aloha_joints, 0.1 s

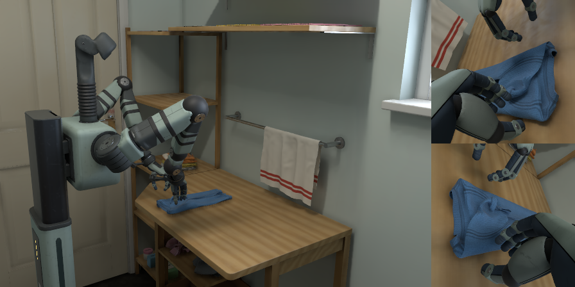R joints 128 25 27 139 7 30 -53, 372 -81 70, 2 0 -100, 70 72 1, 30, tips 12 18 104, 17 61 105, 3 60 105, -11 61 102. L joints 129 20 27 139 5 31 -49, 371 68 74, 2 -1 -100, -70 71 -2, 30, tips 12 -18 104, 18 -60 105, 3 -61 105, -11 -61 102. Torso joints 671. Base. Camera -407 -1492 726, 55 80 -25, 83 -56 1
[2.252, 0.356, 0.463, 2.420, 0.089, 0.545, -0.857, 0.37, 0.012, -0.018, 0.104, 0.018, -0.060, 0.105, 0.003, -0.061, 0.105, -0.011, -0.061, 0.102, 2.229, 0.429, 0.472, 2.419, 0.130, 0.531, -0.924, 0.37, 0.012, 0.018, 0.104, 0.017, 0.061, 0.105, 0.003, 0.060, 0.105, -0.011, 0.061, 0.102, 0.671, 0.000, 0.000, 0.000]

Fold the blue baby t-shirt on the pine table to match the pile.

[2.202, 0.325, 0.473, 2.430, 0.088, 0.644, -0.815, 0.38, 0.012, -0.018, 0.104, 0.018, -0.061, 0.105, 0.003, -0.061, 0.105, -0.011, -0.061, 0.102, 2.181, 0.381, 0.489, 2.439, 0.139, 0.657, -0.845, 0.37, 0.012, 0.018, 0.104, 0.017, 0.061, 0.105, 0.003, 0.060, 0.105, -0.011, 0.061, 0.102, 0.671, 0.000, 0.000, 0.000]
